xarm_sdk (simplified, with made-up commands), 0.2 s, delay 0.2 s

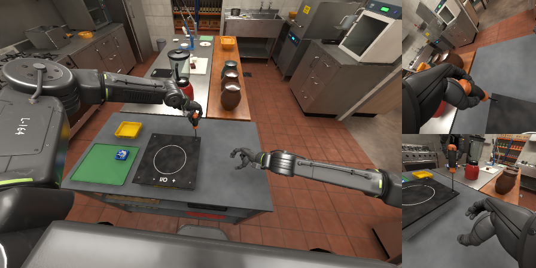R 418 -116 173, -13 51 -85, 97 25 1, 44, tips 12 11 104, 20 67 105, 5 68 105, -8 34 55, -18 33 50. L 581 81 259, -1 2 -100, -73 68 2, 26, tips 14 -18 104, 21 -57 105, 5 -57 105, -9 -36 47, -18 -35 43. Base. Head 6 52. Camera 129 7 721, 62 6 -78, 10 -99 0
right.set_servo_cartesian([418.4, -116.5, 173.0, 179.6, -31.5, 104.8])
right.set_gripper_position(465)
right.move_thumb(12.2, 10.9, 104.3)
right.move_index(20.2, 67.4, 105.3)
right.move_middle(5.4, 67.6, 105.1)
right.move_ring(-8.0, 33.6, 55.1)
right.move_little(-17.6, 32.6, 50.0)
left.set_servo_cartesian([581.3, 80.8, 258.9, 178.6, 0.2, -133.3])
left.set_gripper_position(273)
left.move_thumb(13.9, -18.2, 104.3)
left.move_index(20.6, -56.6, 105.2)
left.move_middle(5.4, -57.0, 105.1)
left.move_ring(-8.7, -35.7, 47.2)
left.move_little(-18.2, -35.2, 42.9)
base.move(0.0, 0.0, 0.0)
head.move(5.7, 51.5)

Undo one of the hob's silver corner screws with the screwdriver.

right.set_servo_cartesian([418.7, -116.0, 173.0, 179.6, -31.6, 104.8])
right.set_gripper_position(467)
right.move_thumb(12.0, 10.8, 104.2)
right.move_index(20.2, 67.6, 105.3)
right.move_middle(4.9, 67.3, 105.0)
right.move_ring(-8.0, 33.7, 54.9)
right.move_little(-17.9, 33.1, 49.5)
left.set_servo_cartesian([585.1, 83.2, 259.8, 179.9, 0.1, -184.0])
left.set_gripper_position(121)
left.move_thumb(15.8, -38.9, 98.3)
left.move_index(18.3, -45.8, 102.1)
left.move_middle(5.1, -48.3, 102.1)
left.move_ring(-8.9, -35.1, 47.0)
left.move_little(-17.9, -35.3, 42.8)
base.move(-0.1, 0.3, 0.0)
